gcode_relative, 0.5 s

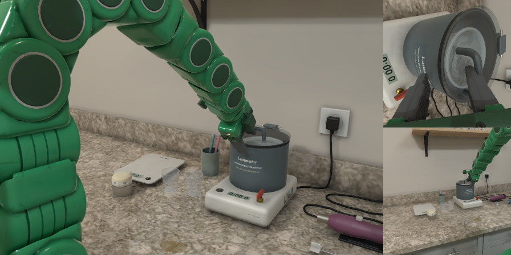R 22 -614 211, -1 -67 -74, 0 -74 67, 52. Camera -352 209 521, 53 -80 -29, -83 -55 -1

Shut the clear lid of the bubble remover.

G91 G1 X0.3 Y0.8 Z-3.5 A0.0 B0.0 C0.0 S51.8
